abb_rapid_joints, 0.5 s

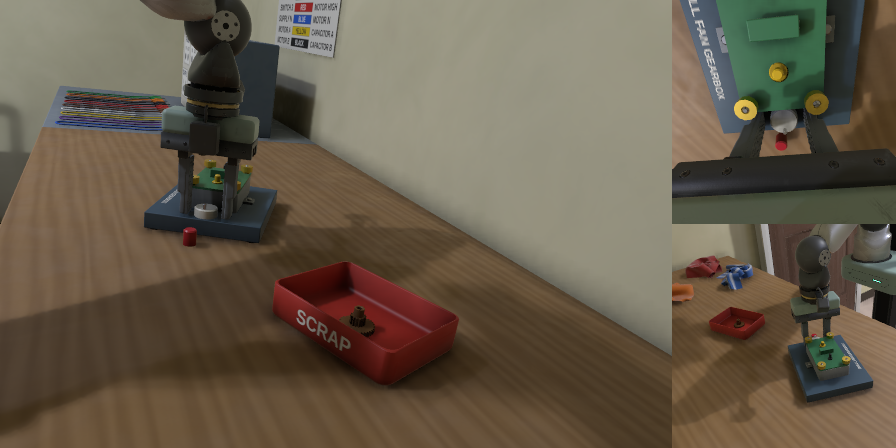R joints -52 54 -41 82 38 58 116, 582 269 37, 0 0 -100, 91 -41 0, 43. Torso joints 452. Camera 449 -385 256, 42 85 -32, 91 -40 14
MoveAbsJ [-51.5,53.7,-41.1,82.5,38.4,58.3,115.7], vmax, fine, tool0;
g_MoveTo 42.8;
Set_torso [452.0];

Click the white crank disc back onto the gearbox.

MoveAbsJ [-51.5,53.7,-41.1,82.5,38.3,58.3,115.7], vmax, fine, tool0;
g_MoveTo 18.4;
